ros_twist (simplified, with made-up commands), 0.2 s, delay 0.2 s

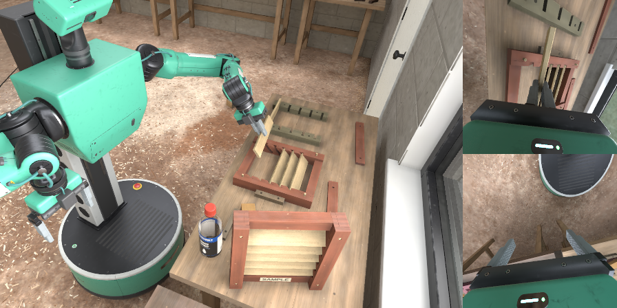R 312 -338 205, 0 0 -100, 0 100 0, 110. L 536 330 111, 52 15 -84, 83 11 54, 8. Base. Camera 866 -566 859, -34 66 -67, 87 48 4

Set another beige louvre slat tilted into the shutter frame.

right_twist: {linear: {x: 0.000, y: -0.002, z: -0.001}, angular: {x: 0.00, y: 0.00, z: 0.00}}
right_gripper: {position: 0.110}
left_twist: {linear: {x: -0.003, y: -0.095, z: -0.027}, angular: {x: 0.07, y: -0.29, z: 0.00}}
left_gripper: {position: 0.000}
cmd_vel: {linear: {x: 0.000, y: 0.000}, angular: {z: 0.00}}
